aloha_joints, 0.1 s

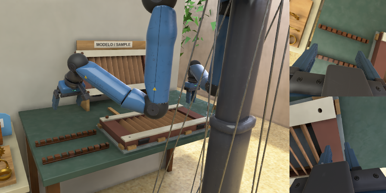R joints 32 0 104 1 -105 -25, 381 -404 101, 0 1 -100, -13 -99 -1, 32. L joints 38 -7 128 19 -94 -32, 419 391 216, 52 0 -85, 0 -100 0, 94. Torso joints 810. Base. Camera -503 769 558, 72 -63 -30, -65 -76 5
[0.666, -0.129, 2.229, 0.329, -1.645, -0.563, 1.00, 0.565, 0.006, 1.821, 0.011, -1.831, -0.433, 0.35, 0.810, 0.000, 0.000, 0.000]

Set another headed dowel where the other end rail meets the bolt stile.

[0.665, -0.129, 2.229, 0.327, -1.644, -0.562, 1.00, 0.696, 0.056, 1.764, 0.002, -1.821, -0.566, 0.35, 0.810, 0.000, 0.000, 0.000]
